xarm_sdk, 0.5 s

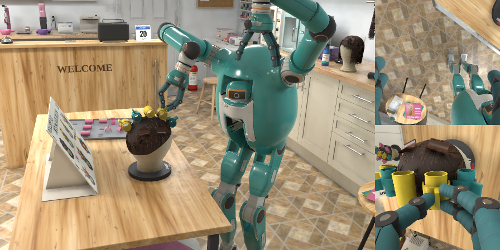R 553 -29 278, 35 -22 -91, -80 44 -41, 4, tips 0 -11 145, 12 10 147, -12 10 147. L 467 315 497, 0 0 -100, 0 -100 0, 126, tips 0 75 145, 12 -74 147, -12 -74 147. Base. Camera 1563 1024 722, -69 -64 -34, -69 73 2
right.set_servo_cartesian([552.9, -28.7, 277.8, -155.6, -1.1, -119.1])
right.set_gripper_position(27)
right.move_thumb(0.0, -11.3, 145.4)
right.move_index(11.5, 10.0, 147.1)
right.move_middle(-11.5, 9.8, 147.0)
left.set_servo_cartesian([467.3, 314.8, 497.0, -179.9, 0.0, 0.1])
left.set_gripper_position(850)
left.move_thumb(0.0, 75.1, 145.5)
left.move_index(11.5, -74.1, 146.5)
left.move_middle(-11.5, -74.1, 146.5)
base.move(0.0, 0.0, 0.0)

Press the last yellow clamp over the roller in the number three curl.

right.set_servo_cartesian([539.9, -31.4, 295.1, -156.2, -1.2, -119.1])
right.set_gripper_position(223)
right.move_thumb(0.0, -25.0, 145.3)
right.move_index(11.5, 25.0, 147.0)
right.move_middle(-11.5, 24.8, 146.9)
left.set_servo_cartesian([467.7, 314.6, 496.4, -179.9, 0.0, 0.1])
base.move(0.2, -0.1, 0.0)
